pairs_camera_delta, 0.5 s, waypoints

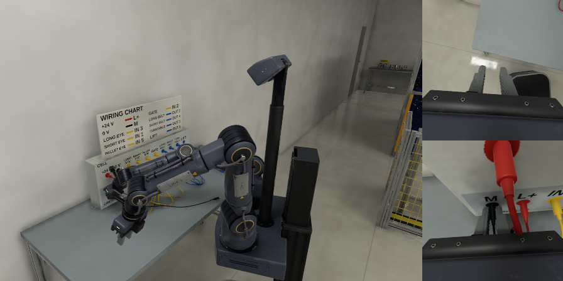R -541 286 1443, -58 49 65, 59 -29 75, 11. L -288 324 899, -35 79 49, 46 -32 83, 26. Base. Camera 890, 2 -93 -37

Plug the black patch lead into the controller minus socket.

R: position x=-1 y=-2 z=+1 rotation rx=+0.3 ry=-0.5 rz=+1.2 grip=+15 | L: position x=-1 y=+0 z=+1 rotation rx=-0.1 ry=+0.0 rz=+0.0 | base forward=+0 left=+0 turn_left=+0.0
